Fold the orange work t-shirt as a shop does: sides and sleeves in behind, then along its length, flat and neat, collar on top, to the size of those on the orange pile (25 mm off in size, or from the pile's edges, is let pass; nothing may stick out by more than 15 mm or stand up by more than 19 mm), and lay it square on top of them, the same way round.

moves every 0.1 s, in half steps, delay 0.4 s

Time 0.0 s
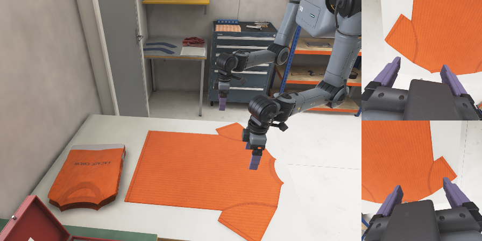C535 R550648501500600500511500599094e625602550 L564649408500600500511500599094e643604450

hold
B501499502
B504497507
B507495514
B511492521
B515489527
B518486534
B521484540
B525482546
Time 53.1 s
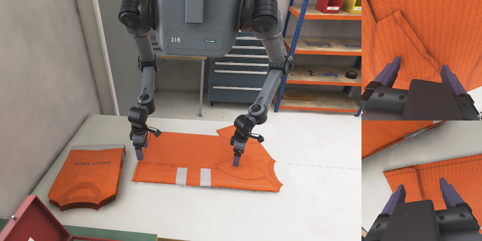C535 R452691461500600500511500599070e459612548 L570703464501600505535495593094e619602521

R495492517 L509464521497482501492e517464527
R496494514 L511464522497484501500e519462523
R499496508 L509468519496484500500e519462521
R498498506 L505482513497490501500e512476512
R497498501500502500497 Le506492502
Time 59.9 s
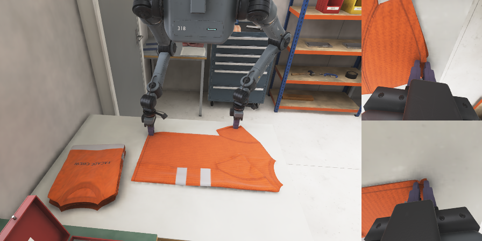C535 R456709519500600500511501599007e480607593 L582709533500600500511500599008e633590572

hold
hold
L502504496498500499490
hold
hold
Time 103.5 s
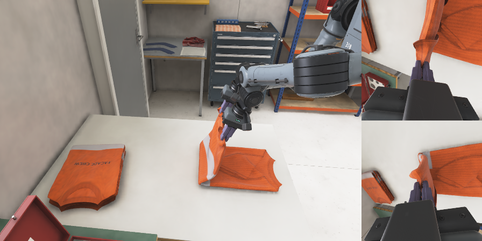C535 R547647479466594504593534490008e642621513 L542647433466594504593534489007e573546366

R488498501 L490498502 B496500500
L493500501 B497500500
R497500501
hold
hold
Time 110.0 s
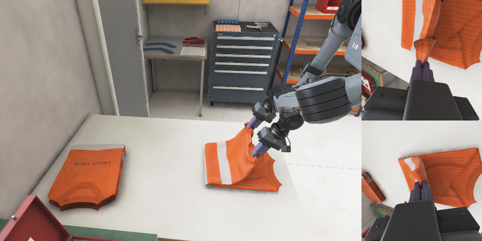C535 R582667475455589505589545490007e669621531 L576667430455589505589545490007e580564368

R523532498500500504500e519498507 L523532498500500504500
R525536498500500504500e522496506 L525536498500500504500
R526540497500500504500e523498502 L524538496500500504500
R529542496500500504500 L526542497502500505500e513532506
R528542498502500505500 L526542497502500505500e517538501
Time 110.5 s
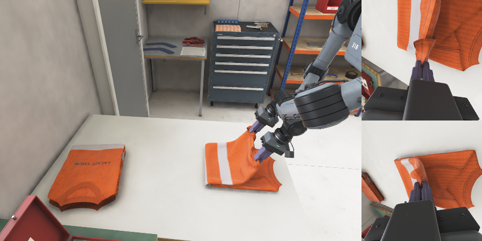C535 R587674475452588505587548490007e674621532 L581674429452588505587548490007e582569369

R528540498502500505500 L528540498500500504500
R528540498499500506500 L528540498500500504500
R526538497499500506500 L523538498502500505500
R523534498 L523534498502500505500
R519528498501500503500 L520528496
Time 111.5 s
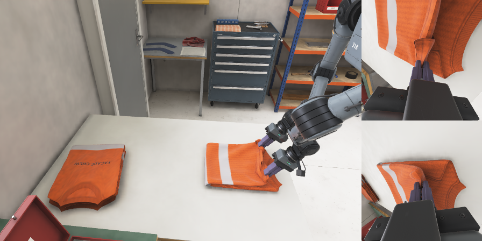C535 R600695473445583506583555491007e684621530 L593695428445583506582556491007e588584377

R500500500
L500500500
L502500501
hold
hold
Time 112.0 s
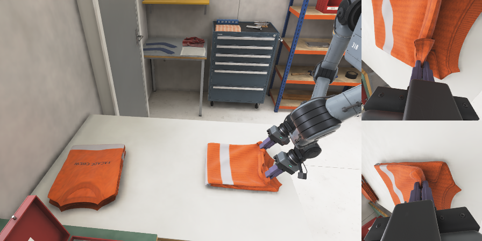C535 R601697473444583507582556491007e685621530 L595697427444582506582557491007e588585379

R502500501
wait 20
R500504500 L502504501
R503508499 L503508499
R505512498 L505512498
R505514498 L507514499
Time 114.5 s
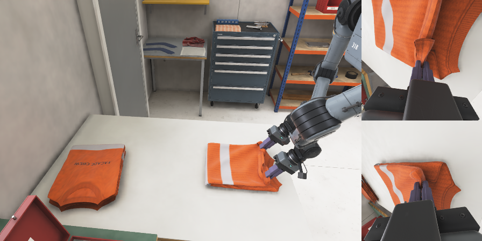C535 R602697473444583507582556491007e685621530 L595697427444583506582556491007e589585379

R505516498 L507518499
R505518498 L507518499
R505518498e497498501 L507518499
R505516498 L507516499
R504512502 L504512500
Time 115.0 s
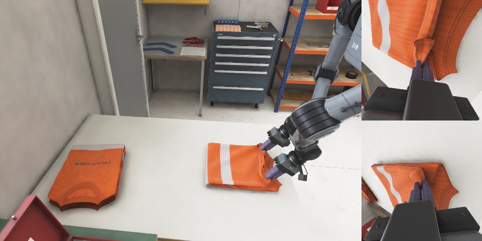C535 R603700473444583507582556491007e685621528 L596700427444583506582556491007e590587381

R503508499 L504508497
R503504499 L503504499
hold
hold
R500500500
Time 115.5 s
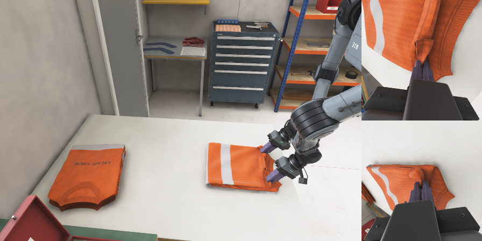C535 R604704472444582507582557491007e685621528 L598704427444583506582557491007e591589383

hold
R500498500500500500525 L500500500500500500526
R500494500 L500494500
R500492500 L500492500
hold
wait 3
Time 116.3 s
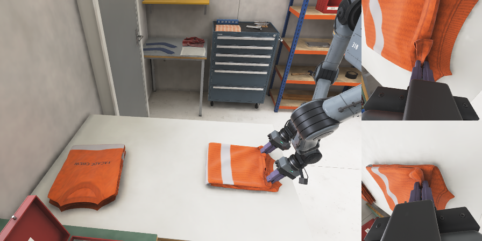C535 R604703472444583507582556491017e685621528 L598703427444582506582557491007e591589382

hold
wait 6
R504490500 L505488498
R509480500 L508478497
R510476498 L509476500
R509476500500500500503 L508476502
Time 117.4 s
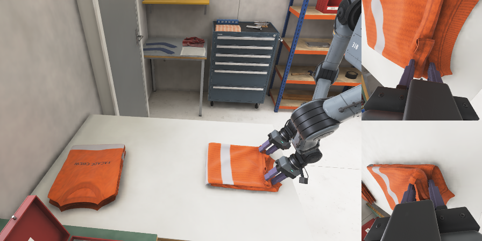C535 R604703472444583507582557491032e685621528 L598703427444583506582556491033e591589382

R509476500 L509476500
R507478499499500497500 L507478499501500498500e496494489
R496486500498500486496 L496488498498500486500
R481494502497500474494e480502504 L483494503497500474497e494484455
R473496501497500470500 L474496503497500470500e502490444
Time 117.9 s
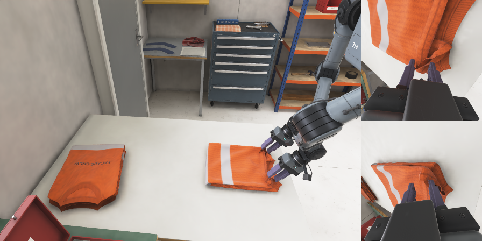C535 R606697472444583507582556491035e687620530 L600697427444583506582556491033e590587377

R475496502496500467496 L477498502496500467500e507496448
R481498502496500467500 L481498502496500467497
R480496504497500468497 L481496502497500468495
R478494505496500467500 L479494503497500468500
R479496503496500467500 L479494503496500467500
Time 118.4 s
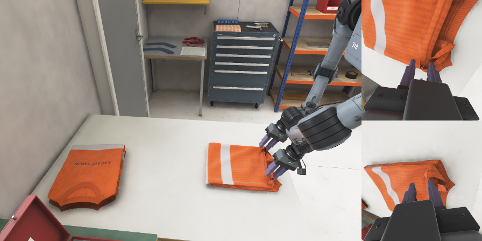C535 R602695472464593504593536490028e685621528 L596695427464593503593536490030e590585366

R480496504497500468500 L481496502496500467500
R478494505497500468496 L480494504497500468496
R479492503496500467500 L479492503497500468500
R481492502497500470500 L481492502497500470500
R488496501498500481500 L490496502498500481500
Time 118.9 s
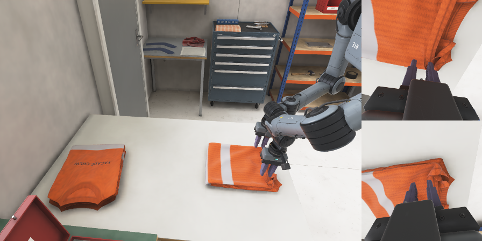C535 R596693474495600501599505489025e681625508 L591694428495600500599505489025e588581366

L499500502499500493500
L504502500
hold
hold
R500504500 L500506500
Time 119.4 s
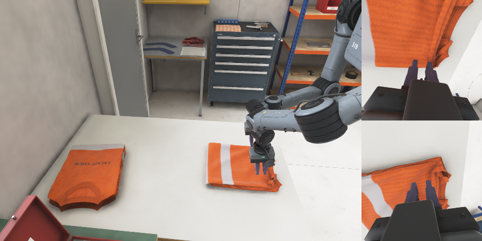C535 R592692474516599498598484489021e670625498 L587692428516599498598484489021e586580371

R502512501500500500497 L501512498500500500497
R504520502 L502518496
R504524502 L502524496
R503528504500500500496 L502530496
R503532504 L502532496500500500496
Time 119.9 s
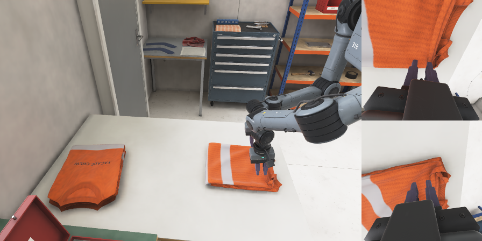C535 R593693474516599498598484489021e670625498 L587693428516599498598484489021e587581371

R503532504 L503532495e504512511
R503532504500500500496 L500532496e504510511
R503530504 L499530497
R503526504 L502526496
R503520504 L502520496500500500497
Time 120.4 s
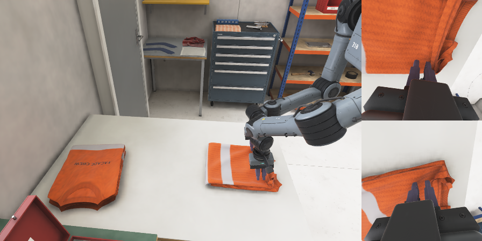C535 R594701475516599498598484489017e670625497 L588702427516599498598483489014e589585374

R502514501 L501514498
R502508501
L504506497
hold
L503506499500500500500
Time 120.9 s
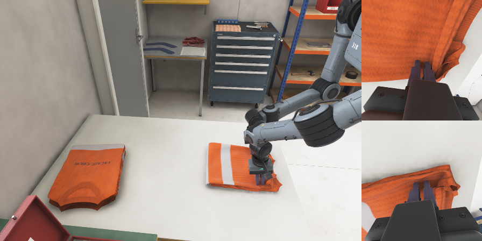C535 R594707476516599498598484489012e669625496 L588707426516599498598484489011e590588376

R504506502500500500500
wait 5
R506506501500500500507 L505506498500500500508
R509504500500500500514 L510504498500500500515
R513504500 L512504497
R515504501501500498520 L514504498501500498522
R513504500 L511504496
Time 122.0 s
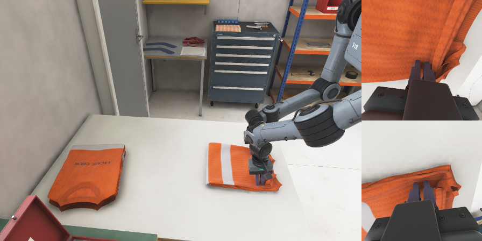C535 R594707476515599498598484489012e670625497 L588708426516599498598484489011e590588375

R509506500501500498507 L505506498500500500507
R511506501500500500500 L510506498499500502500
R511506501499500502508 L511506496499498502508
R513506500499500502500 L513506495499500502500
R513506500501500503507 L511506496501500503507
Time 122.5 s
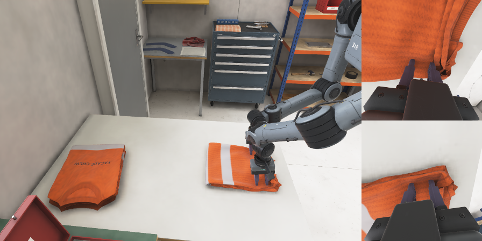C535 R596707475515599499598485489038e672626497 L590707426516599499598484489038e591588374

R516506499 L515506496499500502500
R513506500502500501507 L512506497499500502507
R513506500499500502500 L514506498500500500500
R513506500499500502507 L512506497500500500507
R515506501 L515506496500500500500
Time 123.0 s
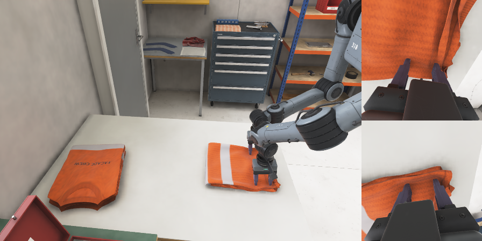C535 R598707475512599499599488489053e675626498 L592707426512599499599488489054e591588372

R513506500500500500507 L512506497500500500507
R514506498500500500500 L515506496500500500500
R513506500500500500507 L512506497500500500507
R515504501 L515506496500500500500
R513504500501500498507 L512504497500500500507
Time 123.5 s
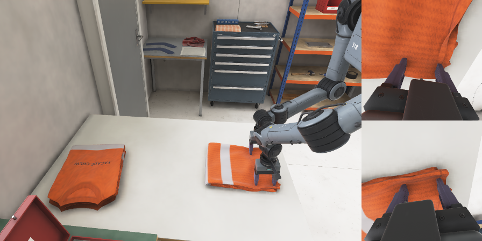C535 R600707475509600499599491489073e679626500 L594707426509600499599491489073e591588370

R514506498501500498500 L512504497
R513506500500500500506 L511504496498500499506
R513506500 L512506497
R513504500 L512506497
hold
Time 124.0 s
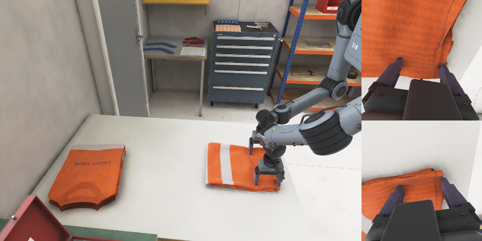C535 R602707475507600499599493489088e681625501 L596707426507600500599493489088e592589369

hold
hold
hold
hold
hold
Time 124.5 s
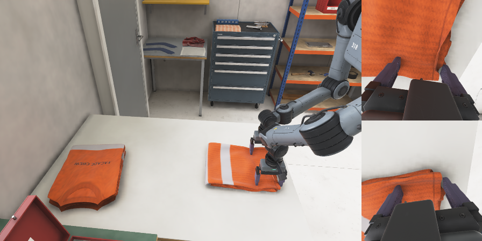C535 R604707474506600499599494489094e683625501 L598707425506600499599494489094e592589369

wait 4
R511504501 L510504498
R514504498 L515504496
R519506498 L520504496
R521504499 L521504497
R525504498 L524504496
R528504498 L527504495
R530504497 L529504496e504502497
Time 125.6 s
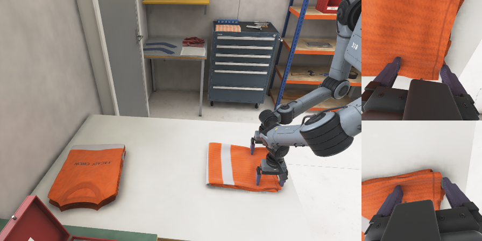C535 R605707474506600499599494489094e684625502 L599707425506600499599494489094e592589368

R532504497 L531504495501500498500e504502497
R532504497 L533504496
R533504496 L536504495
R536504495 L536504495
R537504497 L536504495
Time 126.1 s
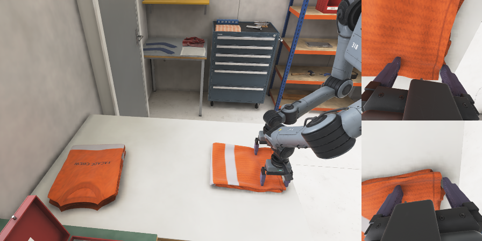C535 R611707474506600499599494489094e689624503 L605707424505600499599495489094e593590367

R537504497 L536504495
R537504496e519494516 L536502495
R536504495e518494517 L537502496
R536504499e520494509 L535504496
R535502496e520494505 L533502496
